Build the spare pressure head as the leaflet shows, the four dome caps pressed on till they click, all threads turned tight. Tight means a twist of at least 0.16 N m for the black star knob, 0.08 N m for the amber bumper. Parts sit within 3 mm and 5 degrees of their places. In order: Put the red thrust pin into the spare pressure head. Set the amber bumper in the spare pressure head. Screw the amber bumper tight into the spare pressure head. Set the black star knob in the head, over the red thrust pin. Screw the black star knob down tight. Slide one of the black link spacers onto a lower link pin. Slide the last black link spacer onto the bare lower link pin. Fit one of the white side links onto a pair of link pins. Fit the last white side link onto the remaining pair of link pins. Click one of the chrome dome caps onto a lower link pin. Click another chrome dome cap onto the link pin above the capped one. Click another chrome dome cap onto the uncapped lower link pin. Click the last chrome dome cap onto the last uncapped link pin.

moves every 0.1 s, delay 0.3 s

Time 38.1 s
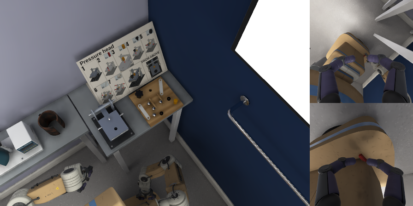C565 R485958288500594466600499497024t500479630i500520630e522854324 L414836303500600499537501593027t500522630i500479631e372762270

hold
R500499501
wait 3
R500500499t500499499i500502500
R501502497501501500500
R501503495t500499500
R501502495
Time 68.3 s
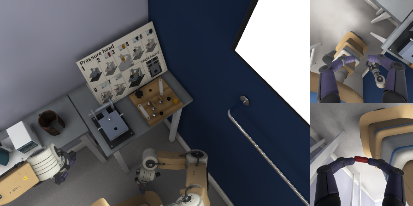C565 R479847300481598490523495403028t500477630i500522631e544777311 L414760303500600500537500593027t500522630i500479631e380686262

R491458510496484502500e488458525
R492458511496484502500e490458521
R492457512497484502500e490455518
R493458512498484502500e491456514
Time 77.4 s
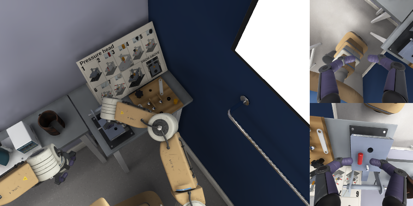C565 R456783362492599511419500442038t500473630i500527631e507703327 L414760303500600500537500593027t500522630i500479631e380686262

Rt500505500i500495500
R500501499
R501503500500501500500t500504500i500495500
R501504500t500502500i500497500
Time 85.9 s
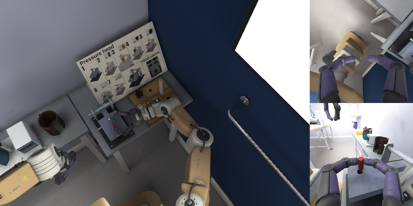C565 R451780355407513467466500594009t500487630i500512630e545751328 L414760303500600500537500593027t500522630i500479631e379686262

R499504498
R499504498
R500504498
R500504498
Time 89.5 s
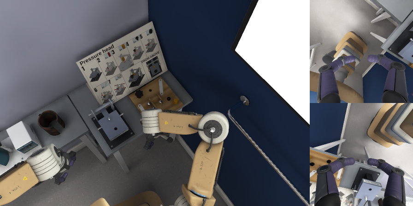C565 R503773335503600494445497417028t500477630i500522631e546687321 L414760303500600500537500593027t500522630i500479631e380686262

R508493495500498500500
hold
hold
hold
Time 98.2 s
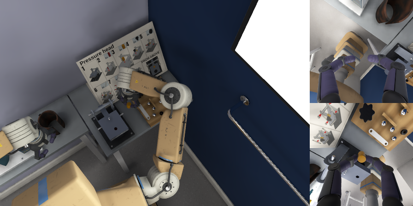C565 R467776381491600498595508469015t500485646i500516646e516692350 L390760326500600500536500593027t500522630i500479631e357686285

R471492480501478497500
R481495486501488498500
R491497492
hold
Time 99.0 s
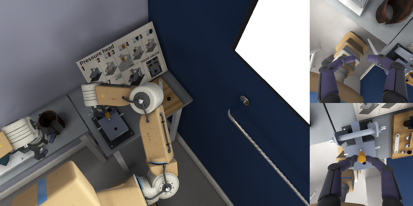C565 R446771367501600500594499534015t500485646i500516646e494684345 L390760326500600500536500593027t500522630i500479631e357686285

R500500498
R500502498e498501500
R500504498499500501500e497501500
R499504498e497503501
R499504498
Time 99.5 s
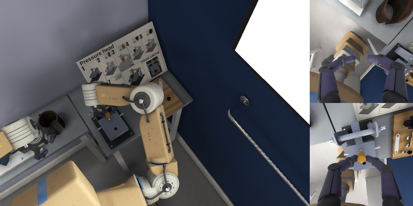C565 R446771367501600500594499533015t500485646i500516646e494685345 L390760326500600500536500593027t500522630i500479631e357686285

R500504499
R500504499
R500505498
R500505498
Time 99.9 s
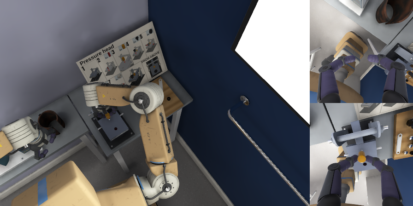C565 R445774367500600499594500533015t500485646i500516646e494685345 L390760326500600500536500593027t500522630i500479631e357686285

R500504498
R500504499
R500505499
R500505499
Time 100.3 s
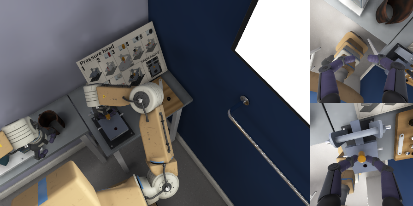C565 R445776367500600499594501533015t500485646i500516646e494687346 L390760326500600500536500593027t500522630i500479631e357686285

R500505498
R500504498
R500503499
hold
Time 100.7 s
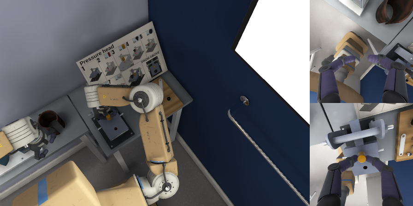C565 R445779367500600499594500533015t500485646i500516646e494688347 L390760326500600500536500593027t500522630i500479631e357686285

R500498499
hold
hold
hold
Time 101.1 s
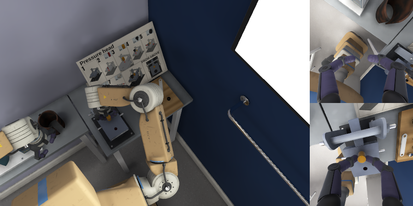C565 R445780367500600499594501533015t500485645i500516646e494689347 L391760326500600500536500593027t500522630i500479631e357686285

hold
hold
R499499500500523500500
R499499500500546500500
R499499499500556500500
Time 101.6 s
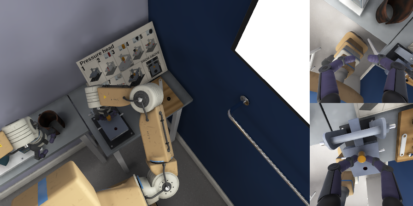C565 R445780367500600499594500533015t500485646i500516646e494689347 L390760326500600500536500593027t500522630i500479631e357686285

R499499499500557500500
R500499499500557500500
R500499499500558500500e499506503
R500499499500557500500e497501500
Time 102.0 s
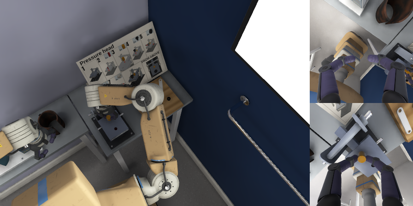C565 R445780367499600499596500472015t500485645i500517646e495691349 L390760326500600500536500593027t500522630i500479631e357686285

R500499499500557500500
R500499499500557500500e496501500
R500499499500557499500
R500499498500557499500e496500499
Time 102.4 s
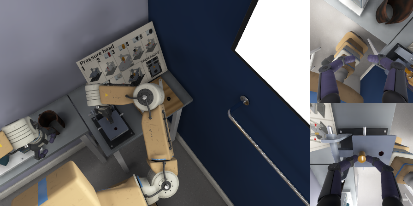C565 R445780367499600500544500410015t500485646i500516646e496694351 L390760326500600500536500593027t500522630i500479631e357686285

R500499498500557500500
R500499498500557500500e497499499
R500499498500558500500
R500499498500556500500e496499499
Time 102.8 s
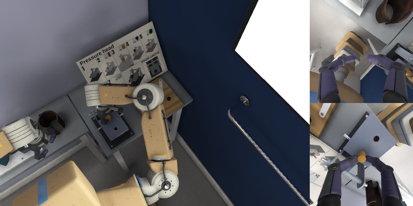C565 R445780367500600500463500407015t500485646i500516646e495694351 L390760326500600500536500593027t500522630i500479631e357686285

R499499498500556500500
R499499498500557500500e496499499
R499499498500557500500
R499499498500557500500e496500499
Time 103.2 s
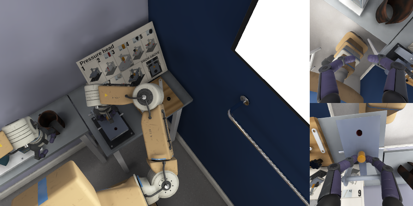C565 R445780367500600501406500465015t500484646i500516646e495694351 L391760326500600500536500593027t500522630i500479631e357686285

R499499498500557500500
R499499498500557500500e498505502
R499499498500555500500t500515494i500481492e498501500
R499499498500544500500
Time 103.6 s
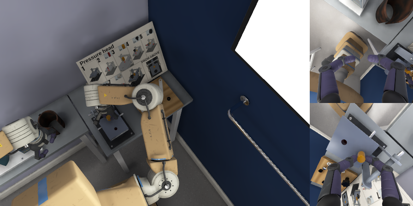C565 R446780367501600500411501545015t500484646i500515646e494694350 L391760326500600500536500593027t500522630i500479631e357686285

R499499498501531500500
R499499498500516500500
hold
hold
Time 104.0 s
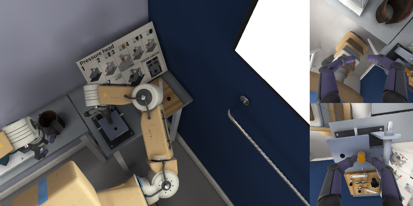C565 R446780367501600500462501592015t500484646i500515646e494694351 L391760326500600500536500593027t500522630i500479631e357686285

Rt500510496i500486494
R499499498501498500500t500504499i500495499
Rt500499500i500501500
R499499499500494501500t500497500i500503500
R499499499500474501500t500496500i500503500e497495497
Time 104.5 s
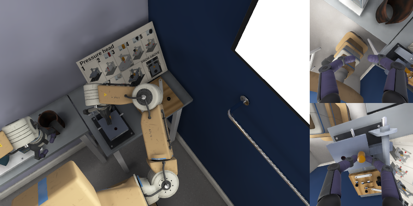C565 R446780367501600499470501595015t500484646i500516646e494695351 L391760326500600500536500593027t500522630i500479631e357686285

R500499499500454500500
R500498498500444500500i500501500
R500498498500442500500t500499500i500501500
R500499499500441500500t500499500i500501500e495490494
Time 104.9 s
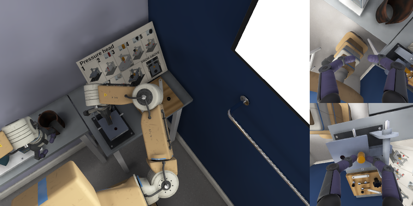C565 R445780367500600500455500589022t500480646i500519646e494694351 L390760326500600500536500593027t500522630i500479631e357686285

R500499499500441500500i500502500
R500498498500441500500
R501498498500443500500e499498498
R501499499500442500500
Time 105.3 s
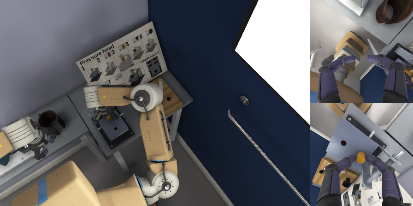C565 R445780367500600500404500528025t500479646i500520646e494690348 L390760326500600500536500593027t500522630i500479631e357686285

R500499499500442500500e499502501
R500498499500442500500e500505503
R500498499500442500500
R500499499500442500500e499501500
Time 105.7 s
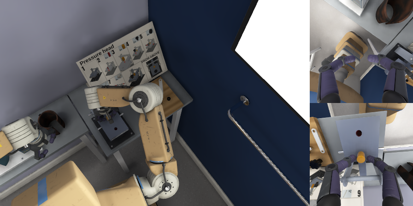C565 R445780367500600501416500445027t500478646i500521646e493688347 L390760326500600500536500593027t500522630i500479631e357686285

R500499498500441500500
R500499498500443500500e499502501
R500498499500442500500
R500499499500442500500e499503502
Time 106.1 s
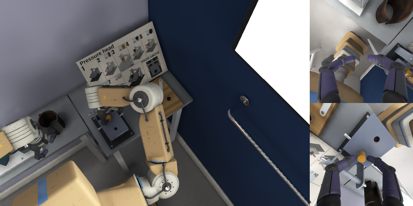C565 R445780367500600500486500401027t500478646i500522646e494688347 L390760326500600500536500593027t500522630i500479631e357686285

R500498499500442501500
R500499499500442501500e499502501
R500498499501442500500e498503501
R500499499501441500500
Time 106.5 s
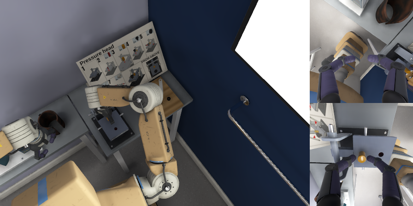C565 R445780367500600499565500424027t500478646i500522646e493688347 L390760326500600500536500593027t500522630i500479631e357686285

R500499498500441500500e497503501
R500498498500441500500
R500498499500442500500e497503501
R500498499500442500500
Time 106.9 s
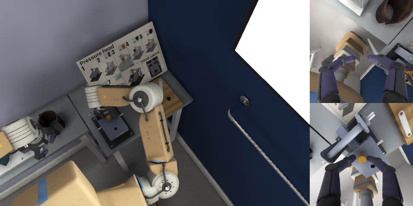C565 R445780367500600499600500497027t500478646i500522646e493688347 L390760326500600500536500593027t500522630i500479631e357686285

R500499499500441500500
R500499498500441500500
R500499498500446500500
R501498499500466500500
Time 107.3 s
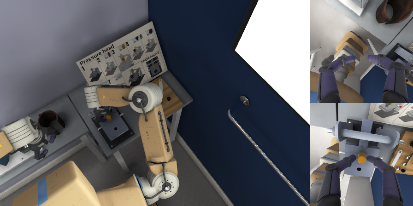C565 R445780367500600499568500573027t500478646i500522646e493688347 L390760326500600500536500593027t500522630i500479631e357686285

hold
R500499499500498500500
hold
R500499498
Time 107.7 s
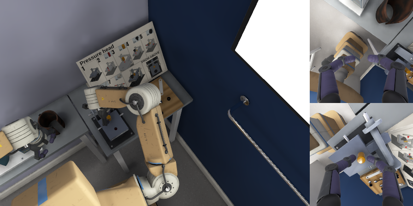C565 R445780367501600500502500600027t500478646i500522646e491685344 L390760326500600500536500593027t500522630i500479631e357686285

Rt500505500i500496500
hold
Rt500505500
Rt500501500i500496501
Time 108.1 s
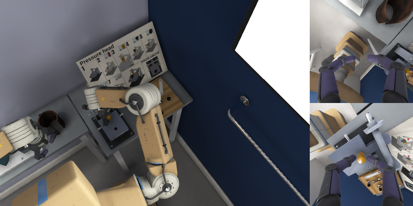C565 R445780367501600500500500600027t500479646i500521646e491685344 L390760326500600500536500593027t500522630i500479631e357686285

Rt500504498i500495498
Rt500512495i500485494
R500499499500504500500t500513494i500483492
R501498499500523500500t500513495
R501498499500544500500i500483493
R501498499500554500500t500514494i500481492
